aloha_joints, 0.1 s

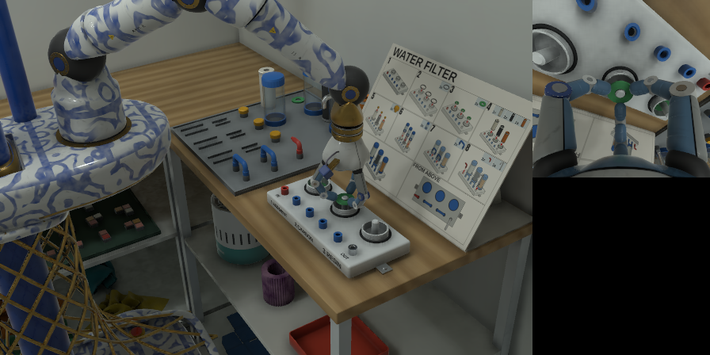R joints 55 56 20 81 -21 48 -121, 464 -358 56, -1 3 -100, -4 100 4, 31, tips 0 -24 132, 19 10 133, -21 11 132. Torso joints 584. Base. Camera -135 -1278 782, 36 77 -52, 89 -45 -6
[0.955, 0.977, 0.349, 1.418, -0.364, 0.842, -2.106, 0.21, 0.000, -0.024, 0.132, 0.019, 0.010, 0.133, -0.021, 0.011, 0.132, 0.584, 0.000, 0.000, 0.000]

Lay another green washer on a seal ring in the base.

[0.953, 0.990, 0.345, 1.417, -0.368, 0.827, -2.103, 0.11, 0.000, -0.022, 0.131, 0.016, 0.009, 0.131, -0.018, 0.008, 0.130, 0.584, 0.000, 0.000, 0.000]
